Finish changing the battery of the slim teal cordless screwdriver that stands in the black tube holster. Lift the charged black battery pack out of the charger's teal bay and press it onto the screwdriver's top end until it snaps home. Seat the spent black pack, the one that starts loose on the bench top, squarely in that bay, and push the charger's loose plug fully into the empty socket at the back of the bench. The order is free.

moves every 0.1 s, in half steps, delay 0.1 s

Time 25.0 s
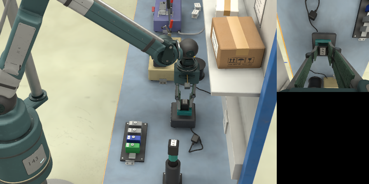C542 R547794560500600500400500507039e419629543

hold
R500500500
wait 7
R500500500500500500520
hold
hold
hold
hold
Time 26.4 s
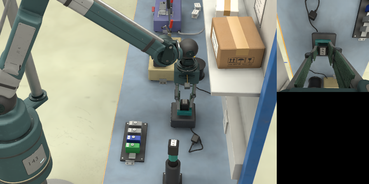C542 R547794560500600500400500507051e419629543

hold
R500494500
R500474500
R500452497502502501500
R500440486506508499500
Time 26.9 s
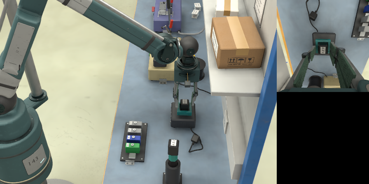C542 R547790560500600500400500507059e418628543

R503442468510516497500
R505470437515522496500
R509504413516528494500
R512526401515528496500
R512536405512526497500
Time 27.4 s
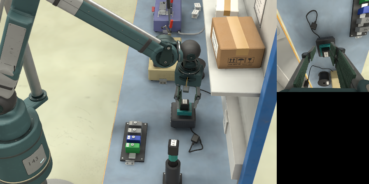C542 R549782545504599511404500526059e411624536

R515546407511526495500
R515550414511526495500
R519556432510522497500
R518556454510518497500
R515548476507514497500
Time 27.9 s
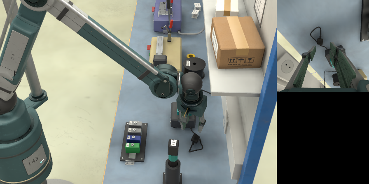C542 R553796523511597523412498548059e419629524

R511534491504508498500
R506518499
hold
hold
hold
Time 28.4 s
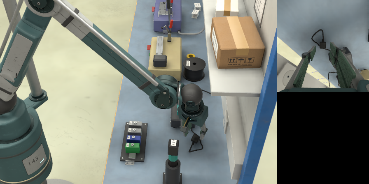C542 R555802521513596525415498552059e425633521

R502516504500500500489
R506534509
R507542510
R506538509
R503528507
